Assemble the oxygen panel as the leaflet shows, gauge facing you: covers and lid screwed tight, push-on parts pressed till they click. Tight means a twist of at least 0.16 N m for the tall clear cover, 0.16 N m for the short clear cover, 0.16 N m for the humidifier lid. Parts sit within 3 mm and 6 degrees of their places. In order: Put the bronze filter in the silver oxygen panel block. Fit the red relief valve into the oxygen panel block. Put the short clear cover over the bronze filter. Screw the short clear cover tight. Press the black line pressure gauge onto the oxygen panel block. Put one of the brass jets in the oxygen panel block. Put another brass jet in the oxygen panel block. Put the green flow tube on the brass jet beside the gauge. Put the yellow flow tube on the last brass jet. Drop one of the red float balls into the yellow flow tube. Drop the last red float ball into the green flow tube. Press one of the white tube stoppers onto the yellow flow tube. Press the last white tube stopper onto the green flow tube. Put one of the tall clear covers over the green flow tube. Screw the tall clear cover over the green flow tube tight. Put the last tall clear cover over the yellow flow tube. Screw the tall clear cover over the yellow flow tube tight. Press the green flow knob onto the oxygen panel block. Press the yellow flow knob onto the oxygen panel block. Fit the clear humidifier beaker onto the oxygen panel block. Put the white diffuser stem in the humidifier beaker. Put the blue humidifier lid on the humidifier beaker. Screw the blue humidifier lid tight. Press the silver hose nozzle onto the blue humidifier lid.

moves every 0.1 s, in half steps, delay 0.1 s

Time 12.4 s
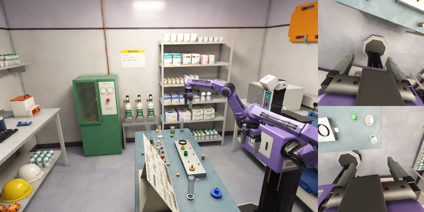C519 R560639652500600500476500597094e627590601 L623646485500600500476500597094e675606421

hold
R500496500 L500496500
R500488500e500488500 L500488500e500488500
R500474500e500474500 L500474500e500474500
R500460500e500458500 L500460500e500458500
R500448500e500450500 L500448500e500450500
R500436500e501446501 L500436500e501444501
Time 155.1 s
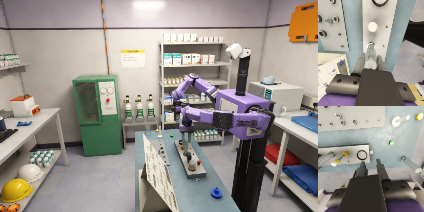C519 R531652596500600500476500597032e571581668 L542667540500600499599500489033e575593465

L501500499501640499500e499552490
L501500499501640499500e500550492
L500500500501640499500e499552496
L501500499501640499500e501554496
L500500500500640500500
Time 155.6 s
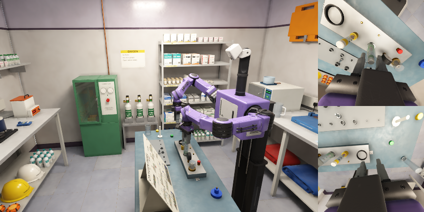C519 R531652596500600500476500597032e571581668 L542667540500600500543500410033e575604463

L500500500501642499500e501546501
L500500500501642499500e504546499
L500500500501640499500e504550501
L500500500500640500500
L500500500500632500500e504546507
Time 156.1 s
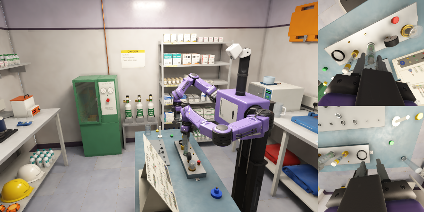C519 R531652596500600500476500597032e571581668 L542667540500600500437500422033e575616463

L500500500500596500500
hold
hold
hold
hold
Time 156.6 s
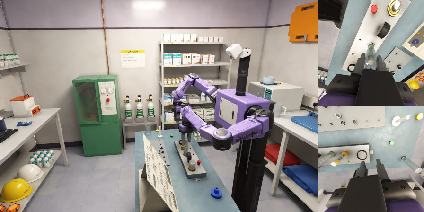C519 R531652596500600500476500597032e571581668 L542667540500600500411500455033e576620464

L500500500500500500512
hold
hold
hold
L500500500500494500500
L500500500500454500500
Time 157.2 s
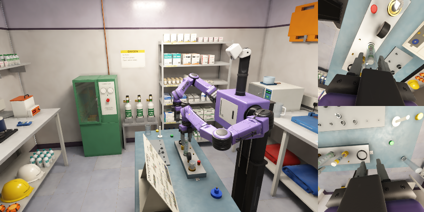C519 R531652596500600500476500597032e571581668 L542667541500600500411500455045e576620464

L500498500500410500500e497470494
L501498499500374500500
L501498499500360500500e497460494
L500500500500356500500
L500500500500356500500e496454501
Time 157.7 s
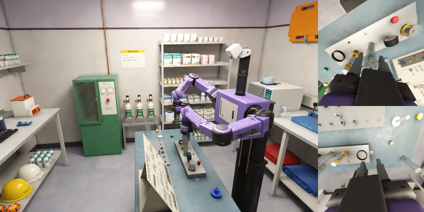C519 R531652596500600500476500597032e571581668 L542667540500600500472500404045e575612463

L500500500500356500500e497452500
L500498500500356500500
L500498500500356500500e499456504
L500498500500356500500
L501500499500356500500e501458504
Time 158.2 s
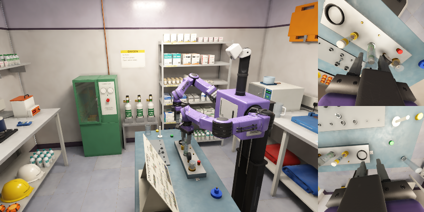C519 R531652596500600500476500597032e571581668 L542667541500600500569500428045e575602464

L500500500500356500500
L500500500500356500500e504450507
L500498500500356500500
L500498500500356500500e506450511
L500498500500358500500
